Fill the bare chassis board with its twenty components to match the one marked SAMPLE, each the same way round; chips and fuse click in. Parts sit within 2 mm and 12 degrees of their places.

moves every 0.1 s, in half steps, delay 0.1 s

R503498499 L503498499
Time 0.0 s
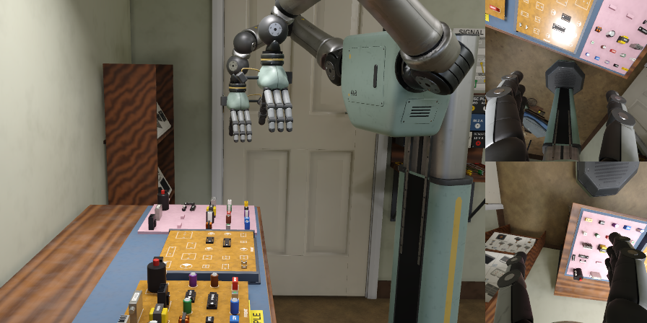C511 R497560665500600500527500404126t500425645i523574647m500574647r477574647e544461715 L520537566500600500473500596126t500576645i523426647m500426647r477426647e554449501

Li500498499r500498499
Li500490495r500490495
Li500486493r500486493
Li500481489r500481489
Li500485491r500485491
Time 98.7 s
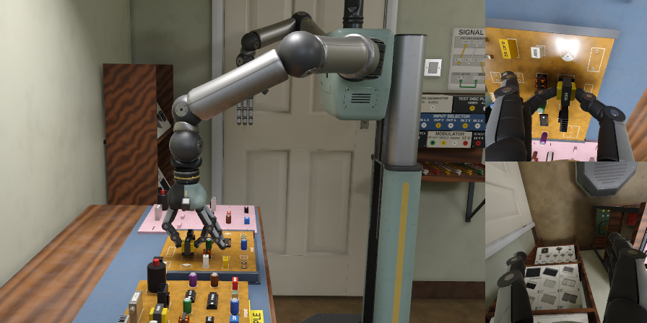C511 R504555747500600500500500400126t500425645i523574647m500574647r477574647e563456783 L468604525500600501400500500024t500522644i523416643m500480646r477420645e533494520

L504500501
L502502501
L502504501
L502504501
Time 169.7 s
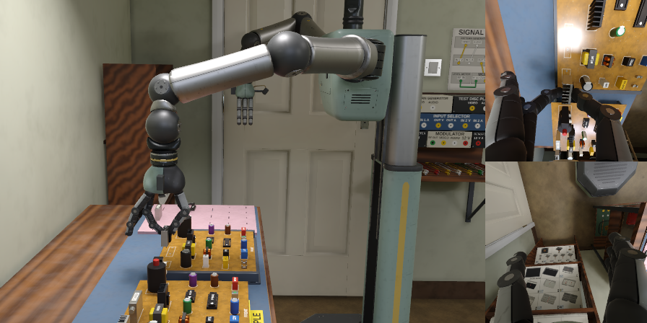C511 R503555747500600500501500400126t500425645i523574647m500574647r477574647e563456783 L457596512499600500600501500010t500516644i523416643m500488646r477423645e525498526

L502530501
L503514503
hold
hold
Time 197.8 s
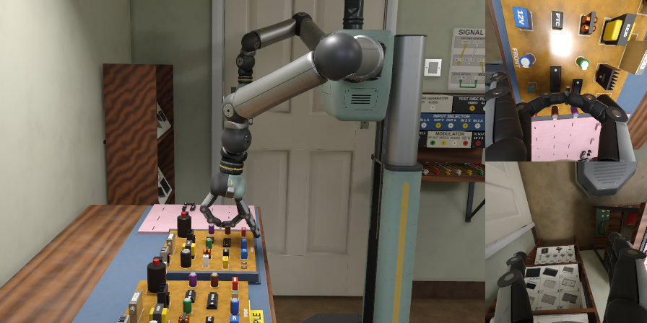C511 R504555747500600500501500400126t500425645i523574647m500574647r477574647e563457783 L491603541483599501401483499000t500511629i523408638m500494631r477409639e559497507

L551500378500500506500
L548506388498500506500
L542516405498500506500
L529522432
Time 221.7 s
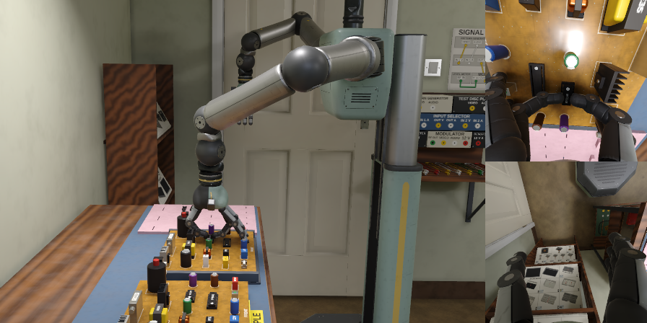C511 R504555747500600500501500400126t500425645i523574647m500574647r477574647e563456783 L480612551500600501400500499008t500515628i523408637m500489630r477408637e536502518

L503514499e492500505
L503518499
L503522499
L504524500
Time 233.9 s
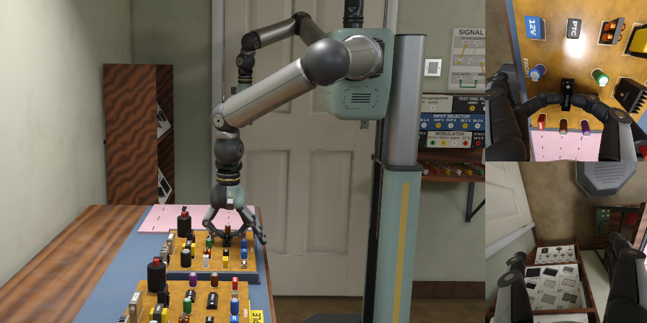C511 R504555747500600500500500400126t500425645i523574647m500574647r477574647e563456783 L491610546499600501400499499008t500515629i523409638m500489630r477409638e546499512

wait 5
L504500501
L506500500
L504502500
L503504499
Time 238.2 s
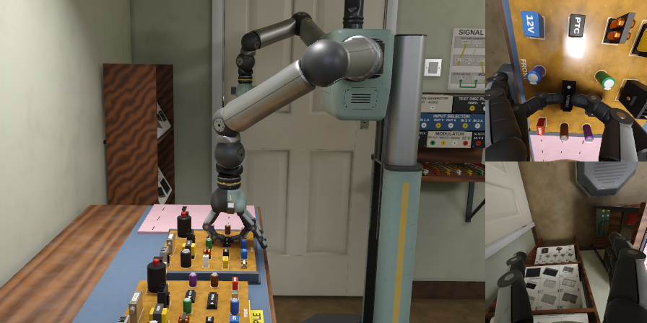C511 R504555747500600500501500400126t500425645i523574647m500574647r477574647e563456783 L492612546499600501400499499012t500517629i523409638m500487630r477409638e545499512

L501482498t500510502i500494496m500491501r500494496
L507460494t500511501i500492494m500489501r500492494
L518442485t500511500i500495496m500488500r500493494
L541432464t500511501i500494494m500488501r500494495
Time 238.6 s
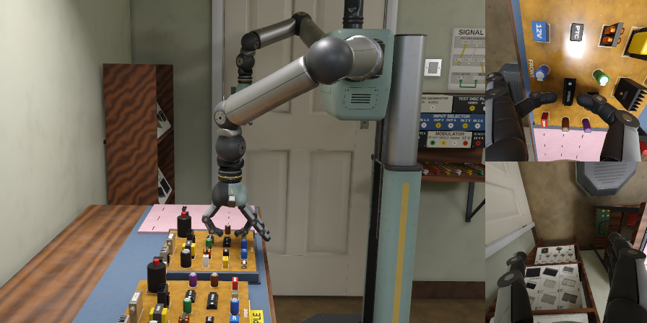C511 R503555747500600500501500400126t500425645i523574647m500574647r477574647e563456783 L494605544499600501400499499034t500527629i523402634m500476631r477402633e550497510

L565428441t500507501i500496496m500491501
L586430423i500496496
L598440413r500499499
L602460410i500496496
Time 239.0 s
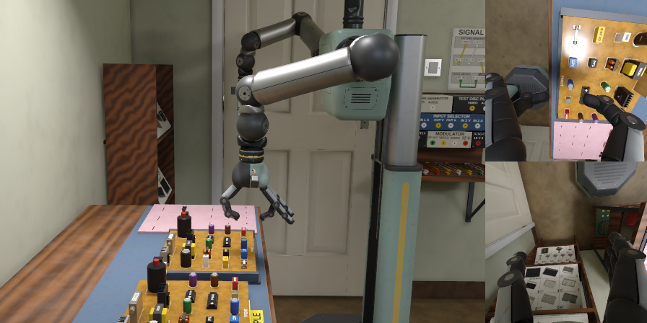C511 R504555747500600500500500400126t500425645i523574647m500574647r477574647e563456783 L511590528498600501400498499049t500534630i523402633m500468632r477398630e578497503

L598480413
L587492421499498497500e595502507
Re497496497 L574498433e571482509
L548498456i500493494e541480504
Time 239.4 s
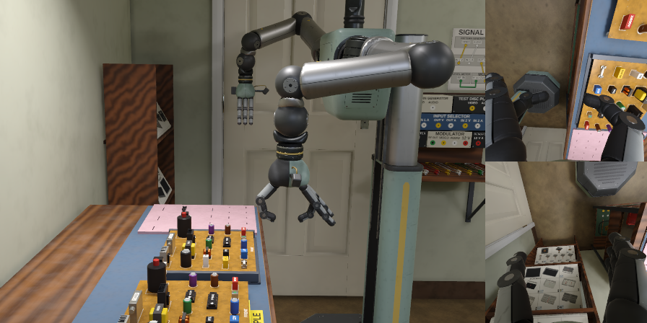C511 R504555747500600500500500400126t500425645i523574647m500574647r477574647e562456783 L530588511499600501400499499049t500535630i523402633m500467632r477397629e601498505

L525498479e518488502
L509498493i500496496
Li500499499
hold
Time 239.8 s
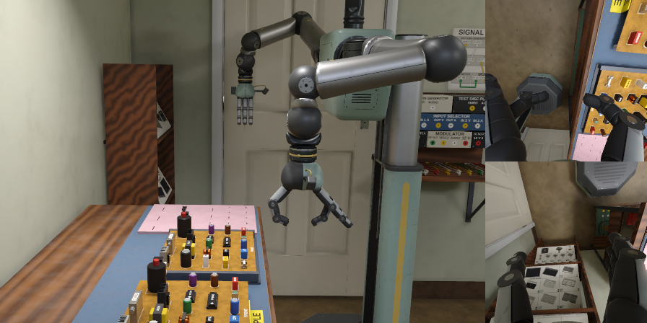C511 R504555747500600500500500400126t500425645i523574647m500574647r477574647e563456783 L533588508499600501400499499049t500534630i523399631m500467632r477397629e603496505

Li500497498
hold
Li500499499
L499498502
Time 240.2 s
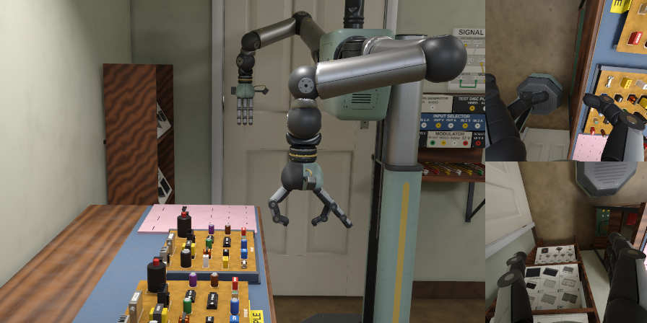C511 R504555747500600500501500400126t500425645i523574647m500574647r477574647e563456783 L533588508499600501400499499049t500534630i523397629m500467632r477397629e603496505

hold
hold
hold
hold
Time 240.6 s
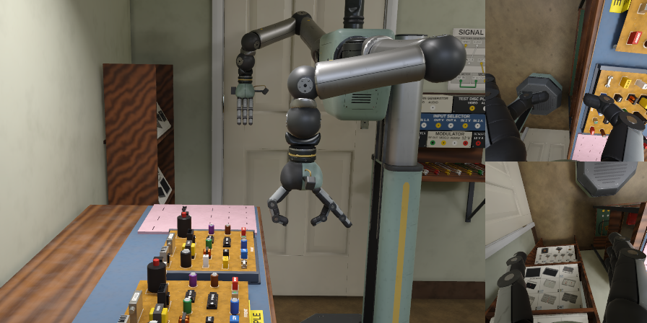C511 R504555747500600500500500400126t500425645i523574647m500574647r477574647e563456783 L533588508499600501400499499049t500534630i523397629m500467632r477397629e603496505

hold
hold
hold
hold
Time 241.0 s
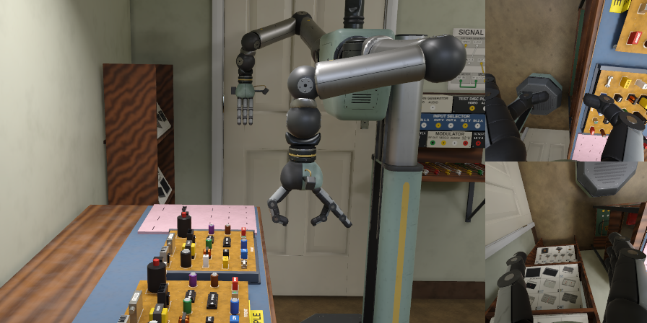C511 R504555747500600500500500400126t500425645i523574647m500574647r477574647e563456783 L533588508499600501400499499049t500534630i523397629m500467632r477397629e603496505

hold
hold
hold
hold
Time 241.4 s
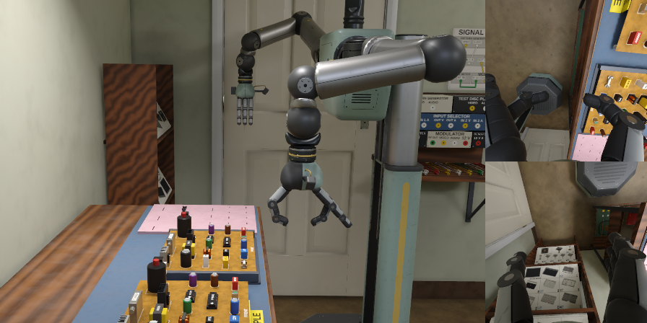C511 R504555747500600500500500400126t500425645i523574647m500574647r477574647e563456783 L533588508499600501400499499049t500534630i523397629m500467632r477397629e603496505

done
